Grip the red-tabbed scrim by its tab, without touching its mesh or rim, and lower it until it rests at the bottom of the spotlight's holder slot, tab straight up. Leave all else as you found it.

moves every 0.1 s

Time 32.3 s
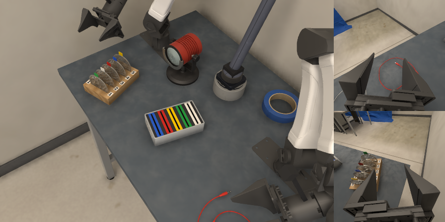C554 R445656436456544422410481540075 L543656296412543479498540592075

R500500500500500500487
R501497496502493507500
R502492490506483519478
R503488486510473530500
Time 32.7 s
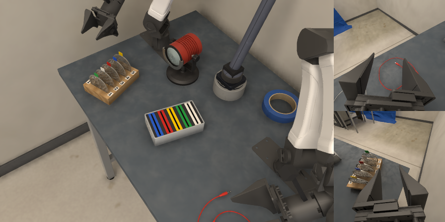C554 R446655434460542419410468528049 L543656296413543479497540592075

R504486483511468537487
R506488483511466540500
R507489482510465541486
R508491483508465540500
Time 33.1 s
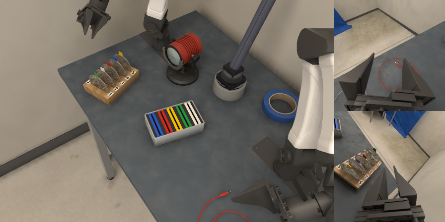C554 R447651429473539412427432493022 L543656296412543479498540592075

R508493483507464539500
R509495484507464538500
R510496485506463537500
R510498486506462536500
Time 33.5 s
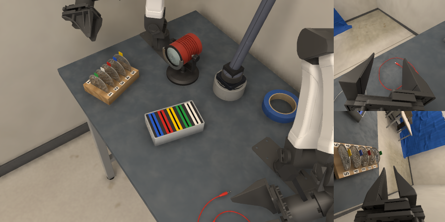C554 R450649424494539408474411464022 L543656296412543479497540592075

R510499486505462535500
R510501486505461535500
R511502488504461535500
R510503490504460533500
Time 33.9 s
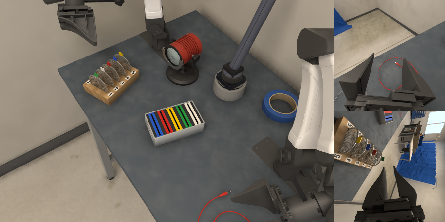C554 R454650418519548415536416461022 L543656296412543479497540592075

R510504492503460533500
R509503493503459532500
R510503494503459532500
R509502494503458531500
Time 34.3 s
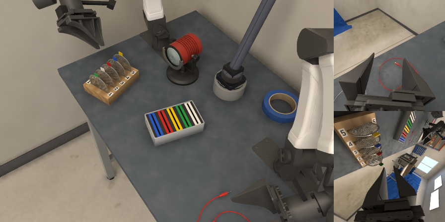C554 R457650416535560428575436482022 L543656296412543479497540592075

R508502495502458532500
R506500496502457532500
R505499498502456531500
R504499498502455531500
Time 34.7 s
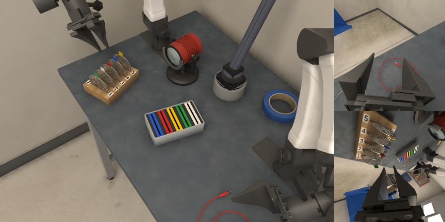C554 R459651414541578453591471530022 L543656296412543479497540592075

R503500498502453530500
R502501499502453529500
R500502501503453527500
R499501502503463521500
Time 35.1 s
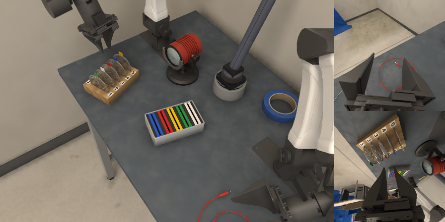C554 R460652414532592476566497575022 L543656296413543479497540592075

R500501502502478512500
hold
hold
R500501500500498500500
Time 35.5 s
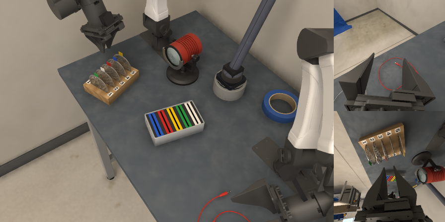C554 R460652415528594480557500582022 L543656296412543479497540592075

R500508497496496497500
R501515494493494493500
R502521494491494491500
R501522494492494492500
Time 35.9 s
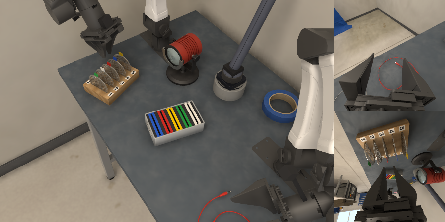C554 R460657413536590475552502585022 L543656296413543479497540592075

R502521495494496495500
R503518496
R504514498
R502510500
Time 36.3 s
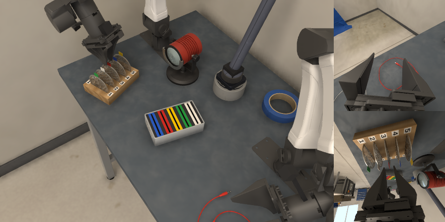C554 R461662412539588473550504587022 L543656296412543479497540592075

R502506500
hold
hold
hold
R501501499500501499478
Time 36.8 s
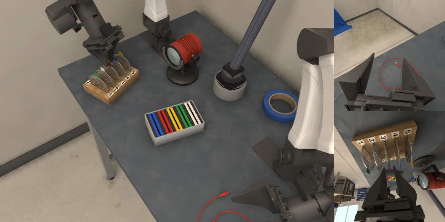C554 R461663412539588473550504587022 L543656296412543479497540592075

hold
hold
hold
R501497499500500500500
R500490499500501500500
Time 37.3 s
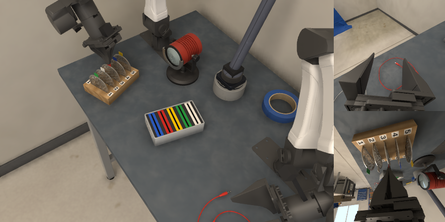C554 R461663412540588473550504586000 L543656296412543479497540592075

R500481499
R500473499
R507467496499502501500
R520463489499504502500
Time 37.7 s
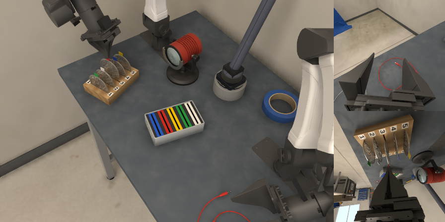C554 R461656411539588473551504586000 L543656296412543479498540592075

R534462484499507504500
R546463481498509504500
R555466486498510504500
R560470493498510502500
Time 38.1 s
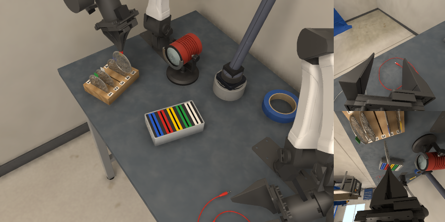C554 R475644405532589468559508580000 L543656296413543479497540592075

R563473503499509500500
R565478514500508497500
R562483522501506496500
R557487524500505496500
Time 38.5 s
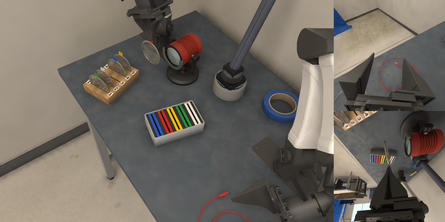C554 R497635408531588464566507574000 L543656296413543479497540592075

R543491520500503497500
R525495513499502498500
R511498506500501499500
hold
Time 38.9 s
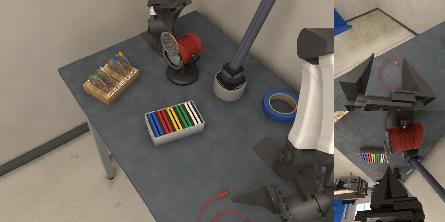C554 R508633413532587463569505572000 L543656296412543479497540592075

hold
R503504503499500500500
R506507505498500499500
R507509505
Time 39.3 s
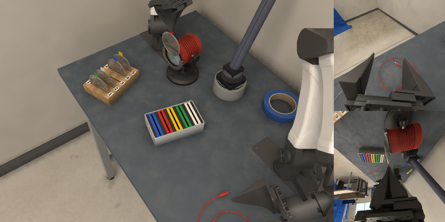C554 R509634414533587463569505572000 L543656296412543479498540592075

R506508504
R505506502
R503503501
hold
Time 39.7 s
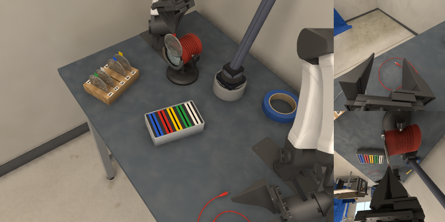C554 R510636414533586462569506572000 L543656296412543479497540592075

hold
R501505500
R500510500
R500515500500500499500
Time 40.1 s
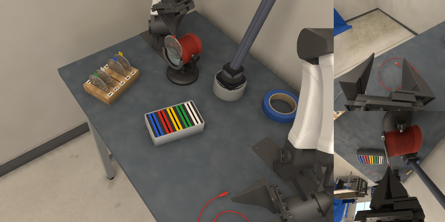C554 R510638414533586462569506572000 L543656296412543479497540592075

R501518501
R501519500
R500518500
R500516500
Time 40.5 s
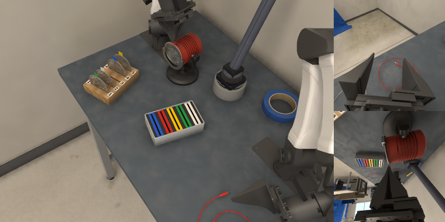C554 R510643414533586462569506572000 L543656296412543479498540592075

R500514500
R501510500
R501506499
hold
R500503500
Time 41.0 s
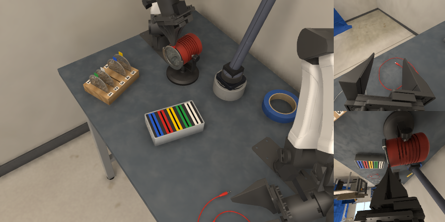C554 R510647414533586461569506572000 L543656296412543479497540592075

hold
hold
R500503500500500500522
hold
hold
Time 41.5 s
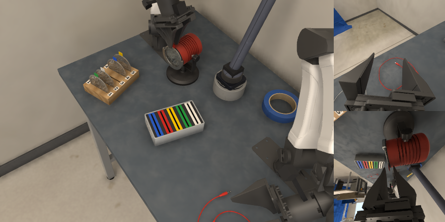C554 R510647414533586461569506572021 L543656296412543479497540592075

R500501500500500500500
R499496501
R497488503
R495475505500500500527
R492462506498500500500
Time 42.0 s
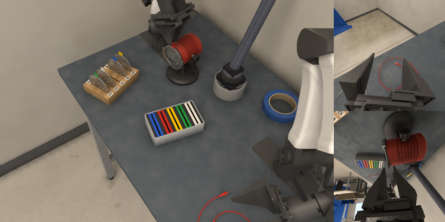C554 R509644415533586462569506572031 L543656296412543479497540592075

R490456507497501501540
R490457508497501501526
R493466507
R496480505499501500500
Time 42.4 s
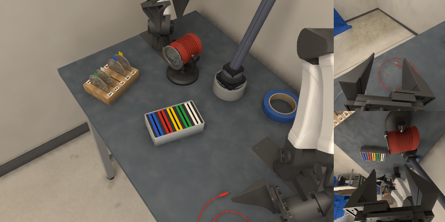C554 R506631417532585459569509571075 L543656296412543479498540592075

hold
hold
hold
hold
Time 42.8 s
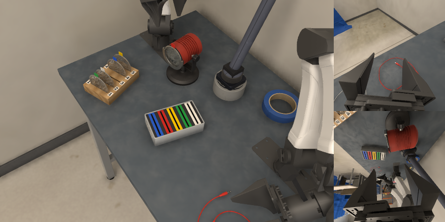C554 R506628418532585458570509571075 L543656296412543479497540592075

hold
hold
hold
hold
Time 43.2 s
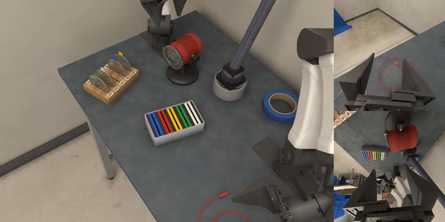C554 R506628418532585458570509571075 L543656296412543479497540592075

hold
hold
hold
hold
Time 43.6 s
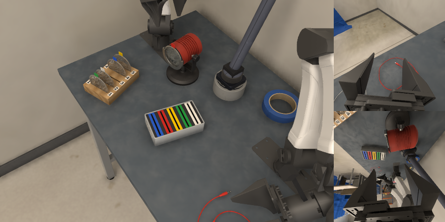C554 R506628418532585458570509571075 L543656296412543479497540592075

done
